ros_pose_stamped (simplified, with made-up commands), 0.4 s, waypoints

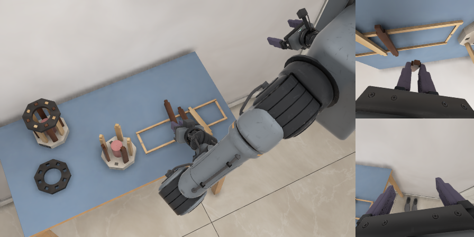R 317 -263 287, 77 -14 -62, -6 -99 15, 94. L 374 204 107, 73 -16 -67, 44 85 28, 20. Base. Camera -79 687 1493, 30 -33 -90, -70 -71 2
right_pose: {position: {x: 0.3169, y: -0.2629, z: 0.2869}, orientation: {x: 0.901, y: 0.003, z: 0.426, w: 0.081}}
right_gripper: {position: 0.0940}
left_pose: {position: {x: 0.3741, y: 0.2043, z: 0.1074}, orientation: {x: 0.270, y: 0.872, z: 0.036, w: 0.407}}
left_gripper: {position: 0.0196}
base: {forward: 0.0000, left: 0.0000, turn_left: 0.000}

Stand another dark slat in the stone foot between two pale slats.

right_pose: {position: {x: 0.3168, y: -0.2633, z: 0.2869}, orientation: {x: 0.901, y: 0.003, z: 0.426, w: 0.081}}
left_pose: {position: {x: 0.4101, y: 0.2341, z: 0.1461}, orientation: {x: 0.448, y: 0.816, z: 0.219, w: 0.292}}
left_gripper: {position: 0.0000}
base: {forward: -0.0001, left: 0.0000, turn_left: 0.000}
